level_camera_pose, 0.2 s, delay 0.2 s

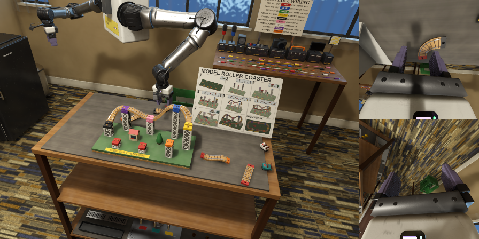R -815 574 1619, 0 100 0, -56 0 83, 94. L -39 693 1112, 14 99 3, -89 11 44, 52. Base. Camera 782, 4 58 81, 100 -6 0
R296644655500600500444500583094 L490673528514599503411511544052 B500500500

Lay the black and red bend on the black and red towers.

L490682537507600506429501570052
